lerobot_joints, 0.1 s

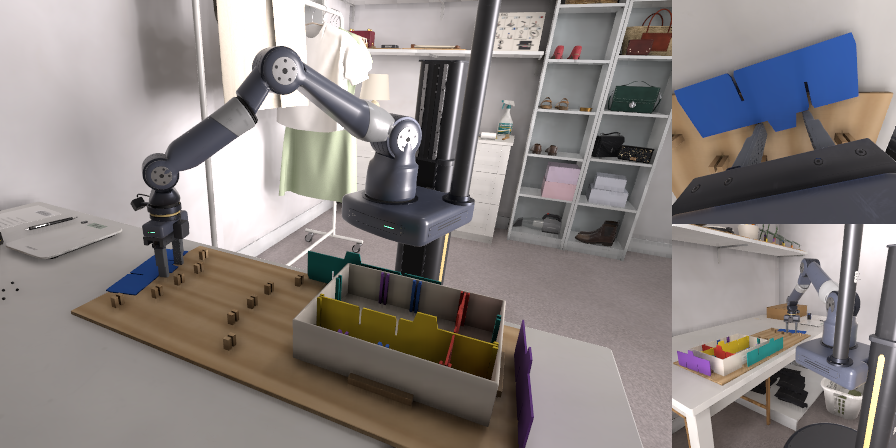R joints 20 70 54 0 56 35, 621 -204 21, 0 -1 -100, -81 -58 0, 54. Torso joints 497. Base. Camera 955 624 452, -68 -64 -36, -69 72 4
{"j1.pos": 19.9, "j2.pos": 69.8, "j3.pos": 53.7, "j4.pos": -0.2, "j5.pos": 56.1, "j6.pos": 34.7, "grip.pos": 49, "t1.pos": 496.6, "forward.pos": 0.0, "left.pos": 0.0, "turn_left.pos": 0.0}

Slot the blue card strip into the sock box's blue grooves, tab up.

{"j1.pos": 19.9, "j2.pos": 70.0, "j3.pos": 53.8, "j4.pos": -0.2, "j5.pos": 55.9, "j6.pos": 34.7, "grip.pos": 49, "t1.pos": 496.2, "forward.pos": -0.1, "left.pos": -0.1, "turn_left.pos": 0.0}
